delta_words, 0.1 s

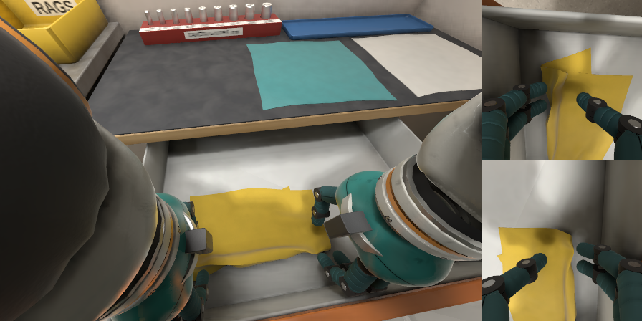R 124 258 31, 1 100 0, 13 0 -99, 34, tips 0 -26 146, 12 25 146, -12 25 146. L -65 255 8, 0 100 0, -15 0 99, 34, tips 0 26 146, 12 -25 147, -12 -25 146. Base. Head -8 57. Camera 1029, 0 84 54, 100 0 0

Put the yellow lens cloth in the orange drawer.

R right 1 up 7 away 11 open 1t500500500i500500500m500500500 L left 1 up 7 away 12 tipaway 0t500500500i500500500m500500500
